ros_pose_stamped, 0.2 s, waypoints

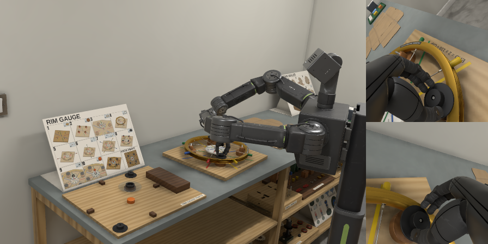R 598 -270 82, -3 5 -100, 39 -92 -6, 33, tips 13 18 104, 19 63 106, 5 62 105, -9 34 56, -18 33 50. L 473 -44 82, 3 5 -100, 49 87 6, 30, tips 13 -18 104, 20 -61 106, 6 -61 106, -8 -34 55, -18 -33 50. Base. Camera -43 1626 787, 38 -87 -31, -91 -42 7
right_pose: {position: {x: 0.5984, y: -0.2697, z: 0.0820}, orientation: {x: -0.979, y: -0.200, z: 0.011, w: 0.029}}
right_gripper: {position: 0.0325}
right_thumb: {thumb_x: 0.0128, thumb_y: 0.0178, thumb_z: 0.1045}
right_index: {index_x: 0.0192, index_y: 0.0635, index_z: 0.1060}
right_middle: {middle_x: 0.0046, middle_y: 0.0624, middle_z: 0.1054}
right_ring: {ring_x: -0.0088, ring_y: 0.0340, ring_z: 0.0556}
right_little: {little_x: -0.0178, little_y: 0.0329, little_z: 0.0498}
left_pose: {position: {x: 0.4726, y: -0.0442, z: 0.0824}, orientation: {x: 0.255, y: 0.966, z: 0.029, w: 0.007}}
left_gripper: {position: 0.0303}
left_thumb: {thumb_x: 0.0129, thumb_y: -0.0183, thumb_z: 0.1043}
left_index: {index_x: 0.0203, index_y: -0.0613, index_z: 0.1060}
left_middle: {middle_x: 0.0056, middle_y: -0.0610, middle_z: 0.1057}
left_ring: {ring_x: -0.0085, ring_y: -0.0339, ring_z: 0.0551}
left_little: {little_x: -0.0179, little_y: -0.0333, little_z: 0.0495}
base: {forward: 0.0000, left: 0.0000, turn_left: 0.000}

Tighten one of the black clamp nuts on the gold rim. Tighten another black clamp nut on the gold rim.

right_pose: {position: {x: 0.5970, y: -0.2700, z: 0.0793}, orientation: {x: -0.934, y: -0.355, z: 0.011, w: 0.026}}
right_gripper: {position: 0.0313}
right_thumb: {thumb_x: 0.0130, thumb_y: 0.0173, thumb_z: 0.1045}
right_index: {index_x: 0.0202, index_y: 0.0614, index_z: 0.1055}
right_middle: {middle_x: 0.0053, middle_y: 0.0619, middle_z: 0.1062}
right_ring: {ring_x: -0.0088, ring_y: 0.0341, ring_z: 0.0556}
right_little: {little_x: -0.0183, little_y: 0.0326, little_z: 0.0500}
left_pose: {position: {x: 0.4715, y: -0.0437, z: 0.0799}, orientation: {x: 0.087, y: 0.996, z: 0.028, w: 0.001}}
left_gripper: {position: 0.0306}
left_thumb: {thumb_x: 0.0122, thumb_y: -0.0190, thumb_z: 0.1043}
left_index: {index_x: 0.0203, index_y: -0.0607, index_z: 0.1050}
left_middle: {middle_x: 0.0051, middle_y: -0.0609, middle_z: 0.1054}
left_ring: {ring_x: -0.0086, ring_y: -0.0343, ring_z: 0.0555}
left_little: {little_x: -0.0176, little_y: -0.0333, little_z: 0.0496}
base: {forward: 0.0001, left: 0.0001, turn_left: 0.000}
